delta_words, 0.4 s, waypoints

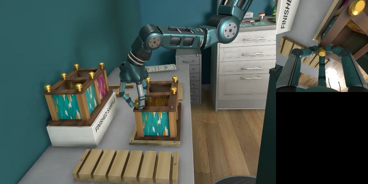R -42 369 737, 1 100 0, 99 -1 -14, 24, tips 0 -21 153, 17 10 153, -17 10 153. Base. Camera 525, -4 40 91, 99 11 0

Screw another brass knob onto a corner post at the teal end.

R right 0 cw 29 close 18t500507497i493496496m507496495 B500500500
